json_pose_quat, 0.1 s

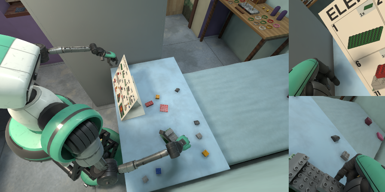R 308 -550 807, 0 1 -100, 92 -40 -1, 15, tips 14 25 124, 15 66 125, 7 45 63, -10 43 56, -22 42 51. L 606 200 868, 0 0 -100, -88 47 0, 14, tips 15 -27 124, 15 -67 125, 7 -43 74, -10 -40 66, -21 -39 60. Base. Camera 39 -489 1697, 44 30 -85, 53 -85 -3
{"right": {"position": [0.308, -0.550, 0.807], "rotation": [0.004, -0.835, -0.550, -0.001], "gripper": 0.015, "thumb": [0.014, 0.025, 0.124], "index": [0.015, 0.066, 0.125], "middle": [0.007, 0.045, 0.063], "ring": [-0.010, 0.043, 0.056], "little": [-0.022, 0.042, 0.051]}, "left": {"position": [0.606, 0.200, 0.868], "rotation": [0.000, 0.514, -0.858, -0.002], "gripper": 0.014, "thumb": [0.015, -0.027, 0.124], "index": [0.015, -0.067, 0.125], "middle": [0.007, -0.043, 0.074], "ring": [-0.010, -0.040, 0.066], "little": [-0.021, -0.039, 0.060]}, "base": [0.000, 0.000, 0.000]}

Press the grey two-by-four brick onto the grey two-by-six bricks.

{"right": {"position": [0.310, -0.551, 0.799], "rotation": [0.003, -0.839, -0.544, -0.003], "gripper": 0.000, "thumb": [0.016, 0.047, 0.117], "index": [0.019, 0.044, 0.117]}, "left": {"thumb": [0.015, -0.026, 0.124], "middle": [0.006, -0.044, 0.074], "ring": [-0.010, -0.041, 0.065], "little": [-0.021, -0.039, 0.059]}, "base": [0.000, 0.000, 0.001]}
